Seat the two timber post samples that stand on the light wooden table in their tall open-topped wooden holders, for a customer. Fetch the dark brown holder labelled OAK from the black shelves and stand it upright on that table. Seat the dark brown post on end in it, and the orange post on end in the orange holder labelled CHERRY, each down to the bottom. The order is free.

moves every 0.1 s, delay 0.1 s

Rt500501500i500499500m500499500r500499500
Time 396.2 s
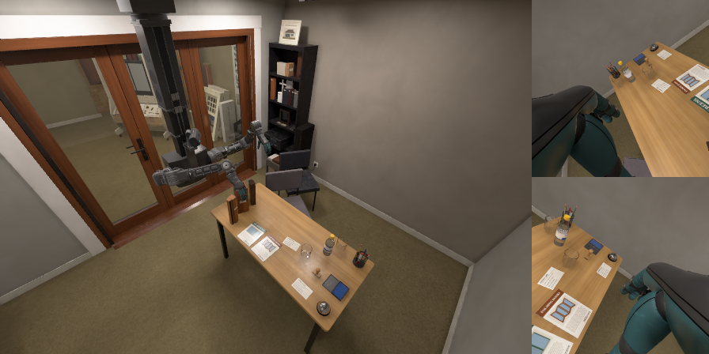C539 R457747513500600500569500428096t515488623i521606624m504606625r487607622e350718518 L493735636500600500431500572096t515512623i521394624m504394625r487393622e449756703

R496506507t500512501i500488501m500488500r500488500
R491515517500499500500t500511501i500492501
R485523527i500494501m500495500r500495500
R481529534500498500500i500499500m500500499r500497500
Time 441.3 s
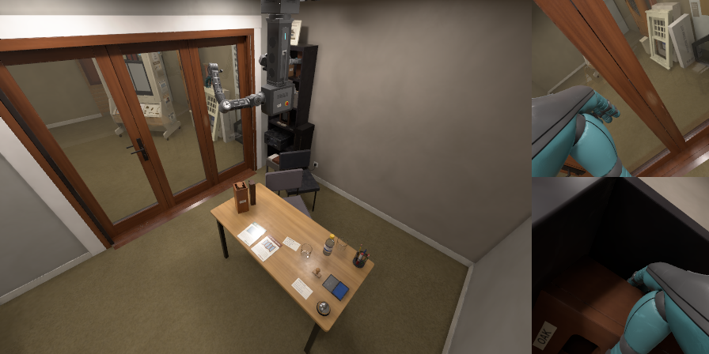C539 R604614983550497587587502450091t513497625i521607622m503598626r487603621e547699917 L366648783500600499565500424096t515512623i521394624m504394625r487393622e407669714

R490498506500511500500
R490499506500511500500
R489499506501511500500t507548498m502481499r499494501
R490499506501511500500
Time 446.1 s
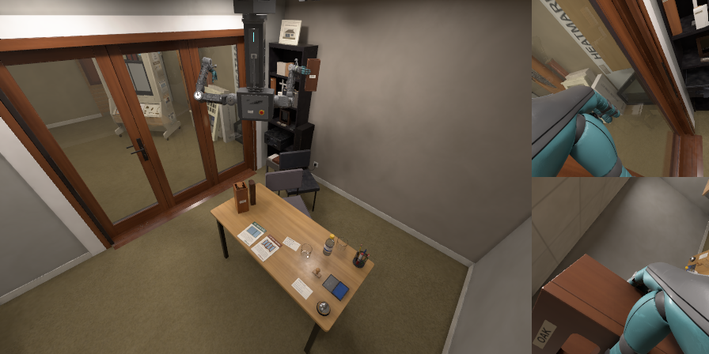C539 R609614826596497471471502404091t514497625i520607622m503598626r486601621e560695821 L359648857499600500486499401096t515512623i521394624m504394625r487393622e333669781

B449535410
B447531411
B447527412
B447523413
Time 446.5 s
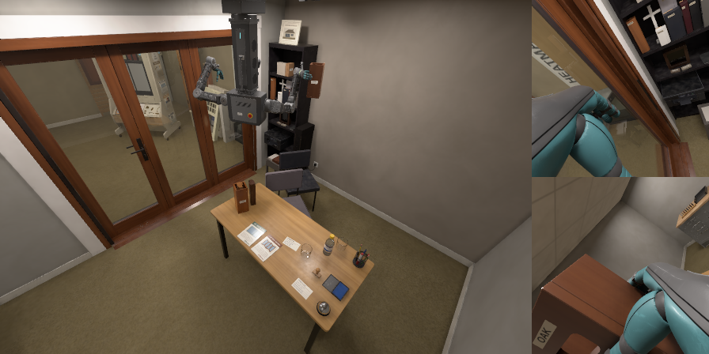C539 R606614771585498448448502415091t514497625i520607622m503598626r486601621e558695778 L372648865499600500461500408096t515512623i521394624m504394625r487393622e328669798

B448519415
B450514418
B452510421
B455507424
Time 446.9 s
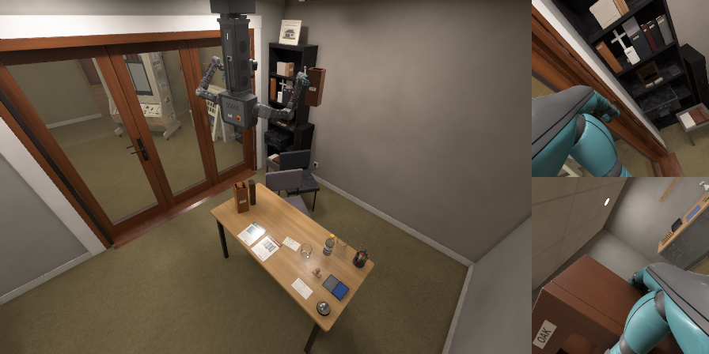C539 R595614717570497428428502430091t514497625i520607622m503598626r486601621e550695736 L391648865499600500440499420096t515512623i521394624m504394625r487393622e332669811

B457505427
Ri500479505r500493502 B461502432
B465500436
B469499441
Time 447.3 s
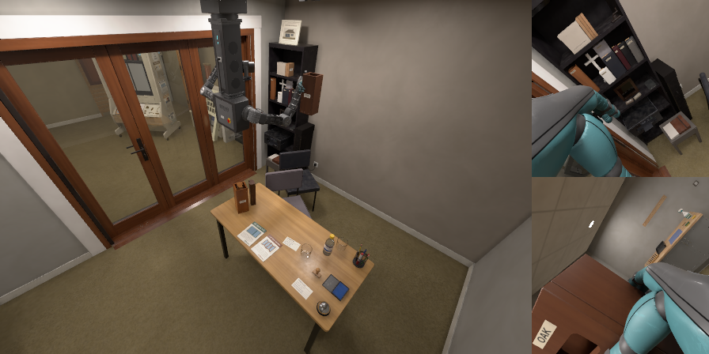C539 R579614671553497415415502447091t514497625i520608622m503598626r486601621e539695699 L411648859499600500424499434096t515512623i521394624m504394625r487393622e342669818

B472497445
B476496451
B479497456
B483497462
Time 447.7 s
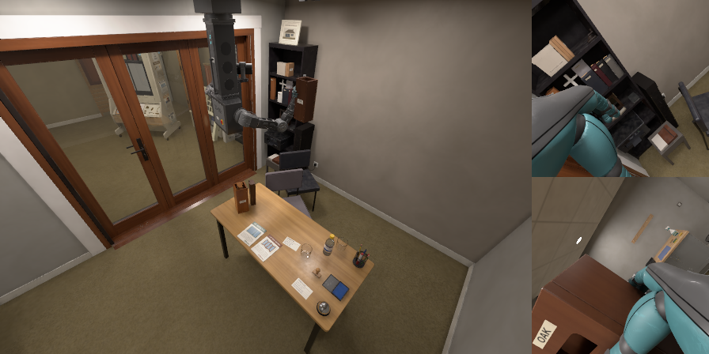C539 R564614639539497408408502461091t514497625i520608622m503598626r486601621e529695673 L428648851499600500415500447096t515512623i521394624m504394625r487393622e354669822

B486496468
B489497474
B491498480
B494498486
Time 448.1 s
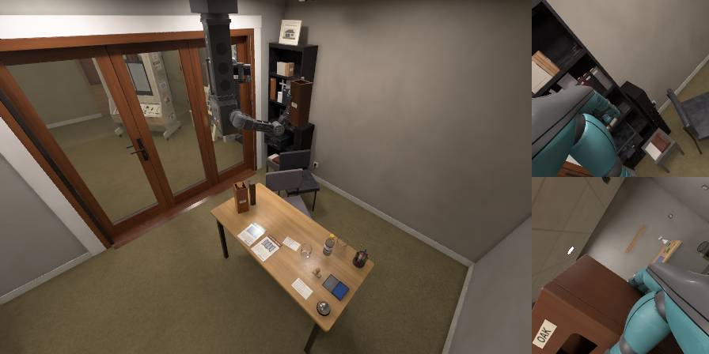C539 R553614621530497405405502470091t514497625i520608622m503598626r486601621e522695658 L439648845499600500410500456096t515512623i521394624m504394625r487393622e362669823

B497498492
hold
hold
hold
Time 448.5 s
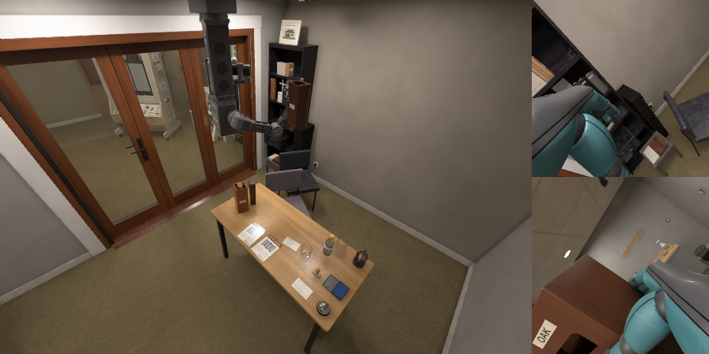C539 R550614615527497404404502473091t514497625i520608622m503598626r486601621e520695653 L442648843500600500409500458096t515512623i521394624m504394625r487393622e364669823

R498515497500498500500 L503510493500504500500t500489501i500511501m500512500r500512500
R496532495499496500500 L506520486500509500500
R495547493499494500500 L508530480500512500500t500493501i500506500m500510500r500510500
R494551493500494500500t504546498i501480505r500494501e477547491 L510533477500514500500t500498500i500501500m500500499
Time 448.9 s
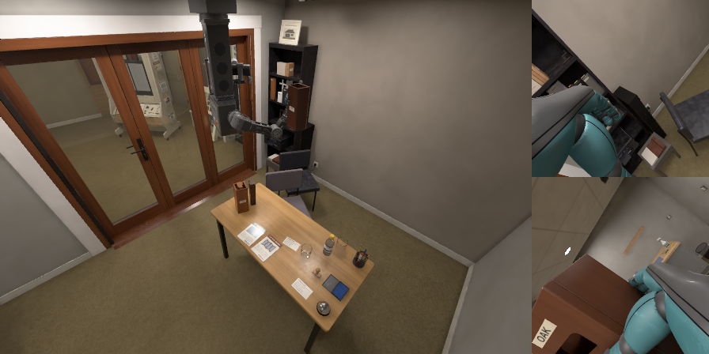C539 R550621615530497405405501470091t514497625i520608622m503598626r486601622e518702653 L443652840499600501407500464085t515503624i521404626m504403625r488403622e364672823

R494554492500494500500e473548489 L510536475499516500500t500492501i500505501m500502500
R494554492499494500500e469546488 L510536474499516500500t500498500i500503500m500501500
R494555491500493499500e465544489 L510536474500516500500t500492501i500505501m500504501
R494555491500493499500e462540488 L511537474500516500500t500502499i500498499m500501500
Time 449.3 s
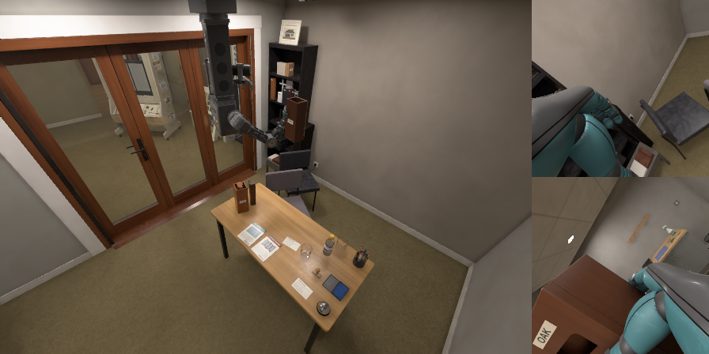C539 R548643611539497408408501461091t514497625i520608622m503598626r486601621e507721649 L447666830499600501401500484075t515498625i521408626m504406625r488406622e364683821

R494555491500494500500e460537487 L511537474499516500500
R494554492500494500500i500480505r500493502e458533486 L511536474499515500500t500504499i500498499m500499500
R494554492500493500500e456530486 L511536475499515499500
R494554491500493500500e455527486 L510536475500516499500
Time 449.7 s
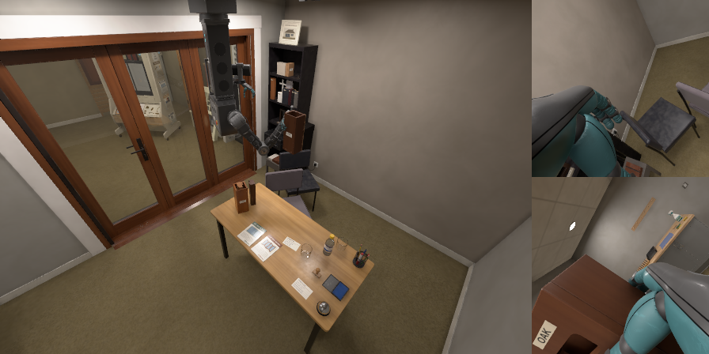C539 R546666608548497412412501452091t514497625i520608622m503598626r486601621e490737643 L452681820499600501400499507077t515499624i521407625m504407625r488406622e363693819

R494555491500494500500e454523486 L510537475500516500500
R495554491500494500500e454519486 L511536475500516500500
R495554492500493500500e454515485 L511536475499515500500
R494554491500493500500e455512485 L510536475499515500500
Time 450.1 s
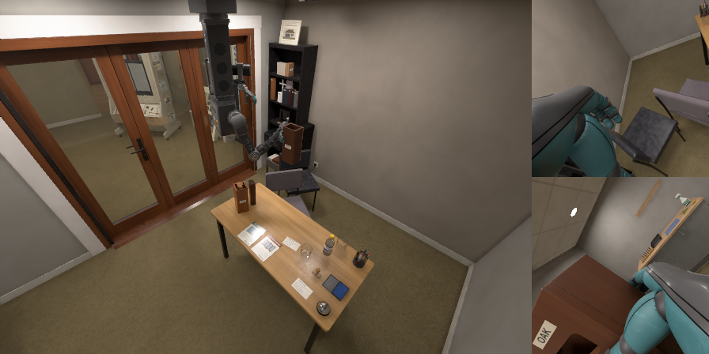C539 R544690605556497417417501444091t514497625i520608622m503598626r486601621e471747637 L457696810500600501404499529078t515499624i521407625m504407625r488406622e362699816

R494554491500493500500e456508486 L510536475500516499500
R494555491500494500500e459505486 L511537475500516499500
R494555492500494500500e462502487 L511536474500515500500
R495555492500493500500e465500487 L510536474499515500500
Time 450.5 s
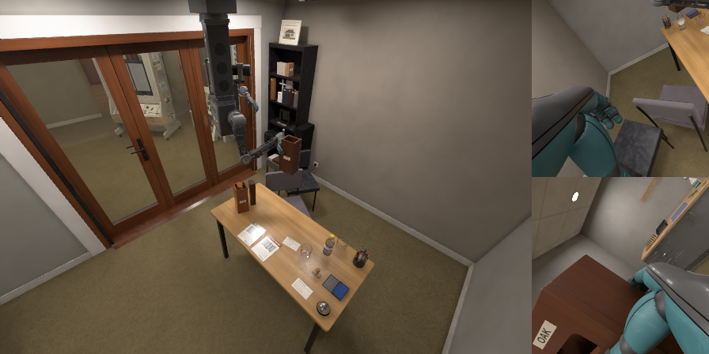C539 R542713601564497423423501436091t514497625i520608622m503598626r486601622e452751631 L461712799500600501413500550078t515499624i521407625m504407625r488406622e361702815

R495554491500493500500e468499488 L510536475499516499500
R495554490500493500500e472498488 L511536475500516499500
R494554491500493501500e476497489 L511536475500515500500
R494554492500493501500e481496487 L511536475500515500500
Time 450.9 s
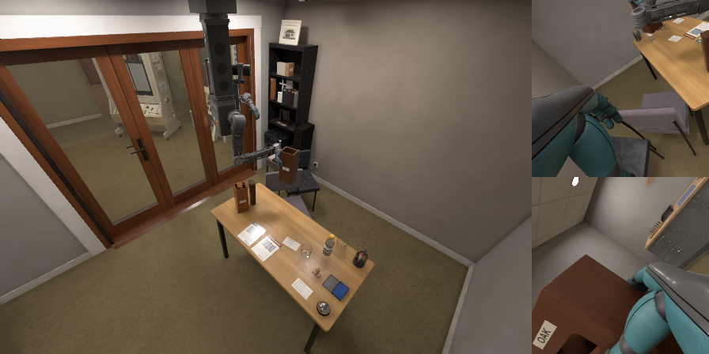C539 R540736598571497430430501429091t514497625i520608622m503598626r486601622e439751625 L466727789500600500427500568078t515499624i521407625m504407625r488406622e364699817

R495555491500493500500e489495477 L511536475499515499500
R495554491500493500500e494495474 L511536474499516499500
R495554490500493500500e500494473 L511536474500516499500
R495555491500493500500e502495481 L511536474500516500500
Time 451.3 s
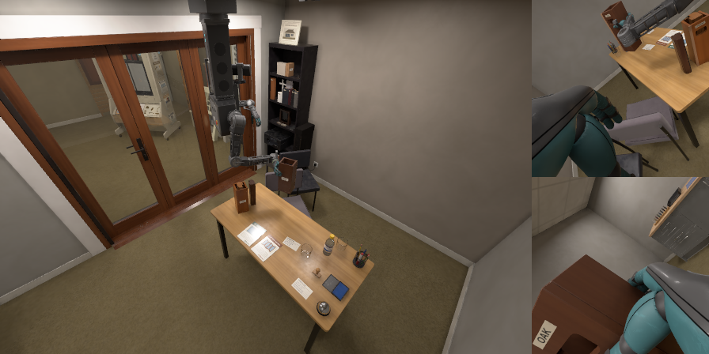C539 R537759595578497437437500422091t514497625i520608622m503598626r486601622e434749617 L470742779500600500444500583078t515499624i521407625m504407625r488406622e373705818

R495555491500494500500e506497486 L511536474500515500500
R495555492500495500500e511499489 L511536475500515500500
R497554493501495500500e515501496 L510536475500515499500
R498552494501496500500e517503506 L511536475500516499500
